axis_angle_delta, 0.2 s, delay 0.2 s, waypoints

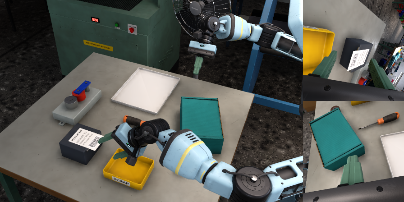R 617 -87 175, 1 71 -70, 100 -1 0, 0. L 778 399 128, 76 4 -64, 64 3 76, 68. Base. Camera 377 1039 948, 28 -72 -64, -93 -37 1

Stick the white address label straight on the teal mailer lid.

right position: 0.0 0.0 -0.1; rotation: -0.66 0.08 0.75 0.2; gripper: 0.0
left position: 0.0 0.0 0.0; rotation: -0.09 -0.15 0.98 0.5
base: 1.0 3.1 -5.7
